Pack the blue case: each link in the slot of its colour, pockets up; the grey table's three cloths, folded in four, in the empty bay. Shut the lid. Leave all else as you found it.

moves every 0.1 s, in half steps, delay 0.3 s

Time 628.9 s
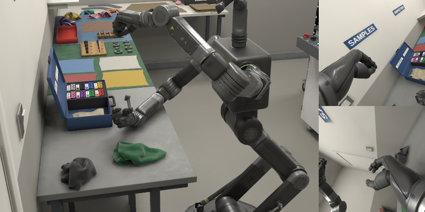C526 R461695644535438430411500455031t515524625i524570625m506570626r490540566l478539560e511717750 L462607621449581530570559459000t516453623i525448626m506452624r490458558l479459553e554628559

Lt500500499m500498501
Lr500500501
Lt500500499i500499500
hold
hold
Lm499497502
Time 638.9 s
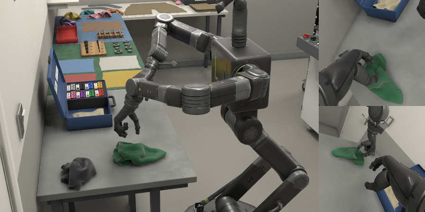C526 R478698678486597478447474419047t515516625i524578625m506578626r490540566l478539560e503643785 L467715632530595493593469478042t515482624i524424626m507425625r490460566l479461560e528649572

L506546498
L506550498
L506548498
L504536498
L504518500e498504502
hold
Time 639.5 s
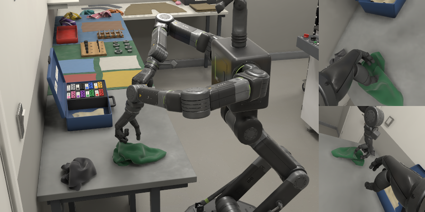C526 R478698678486597478447474419047t515516625i524578625m506578626r490540566l478539560e503643785 L467723631530595493592469478042t515482624i524424626m507425625r490460566l479461560e528653572

L502498500
hold
hold
L502502500t500495500i499507499m500504500
L502506500
L502506500m500504500
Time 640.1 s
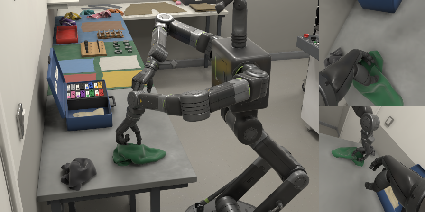C526 R478698678486597478447474419047t515516625i524578625m506578626r490540566l478539560e504643786 L468729631530595493593469478042t515482624i524424626m507425625r490460566l479461560e527655572

L504504500t500496500i500504500m500504500
L506502500t500496500i500503500m500504500
L508500498t500496500i500503500m500504500
L508498498t500496500i500504500m500504500
Lt500496500m500504500
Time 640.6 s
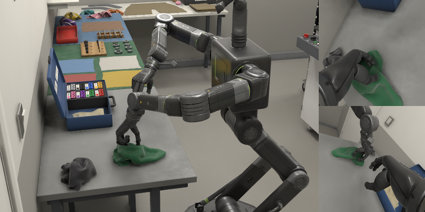C526 R478698678486597478447474419047t515516625i524578625m506578626r490540566l478539560e504643786 L468730631530595493593469478031t515477624i523431625m507430625r490460566l479461560e527656572

L506496498t500496500i500504500m500504500
L508498498t500496500i500504500m500504500
L508498498t500496500i500504500m500504500
L508498500t500496500i500504500m500504500
Lt500496500i500504500m500504500
